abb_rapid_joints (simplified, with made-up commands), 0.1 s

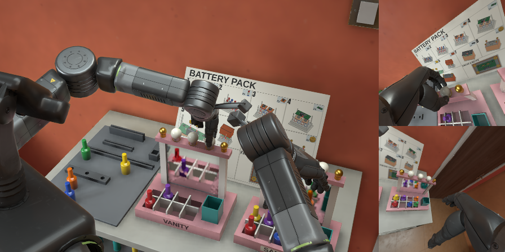R joints 106 63 -73 117 -107 98 -116, 459 -293 343, 0 0 -100, 96 -26 0, 96, tips 15 -12 123, 21 106 124, 4 106 125, -13 107 122, -28 104 102. L joints 110 8 -104 75 72 -91 103, 586 32 243, 0 0 -100, -81 -59 0, 22, tips 15 -27 124, 24 -64 126, 6 -64 126, -10 -43 56, -22 -42 51. Torso joints 266. Camera -201 -626 1039, 59 55 -59, 68 -73 -1
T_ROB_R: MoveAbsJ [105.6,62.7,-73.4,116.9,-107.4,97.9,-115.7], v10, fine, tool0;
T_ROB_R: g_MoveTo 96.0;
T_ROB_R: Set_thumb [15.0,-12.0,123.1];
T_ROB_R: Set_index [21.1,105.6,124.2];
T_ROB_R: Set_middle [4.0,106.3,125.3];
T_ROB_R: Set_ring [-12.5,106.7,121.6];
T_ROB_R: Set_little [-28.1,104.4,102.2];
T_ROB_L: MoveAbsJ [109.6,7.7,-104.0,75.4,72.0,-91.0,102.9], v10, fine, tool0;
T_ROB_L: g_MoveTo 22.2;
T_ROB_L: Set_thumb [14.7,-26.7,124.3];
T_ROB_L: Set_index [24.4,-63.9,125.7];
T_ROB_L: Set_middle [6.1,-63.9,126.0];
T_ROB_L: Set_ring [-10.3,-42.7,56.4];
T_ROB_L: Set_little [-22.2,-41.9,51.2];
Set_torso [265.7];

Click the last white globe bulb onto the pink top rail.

T_ROB_L: MoveAbsJ [109.7,7.7,-103.9,75.3,72.1,-91.0,102.8], v20, fine, tool0;
T_ROB_L: g_MoveTo 23.6;
T_ROB_L: Set_thumb [14.7,-26.5,123.7];
T_ROB_L: Set_index [24.4,-65.5,125.2];
T_ROB_L: Set_middle [6.0,-66.0,125.5];
T_ROB_L: Set_ring [-10.6,-42.1,56.1];
T_ROB_L: Set_little [-21.8,-42.0,51.2];
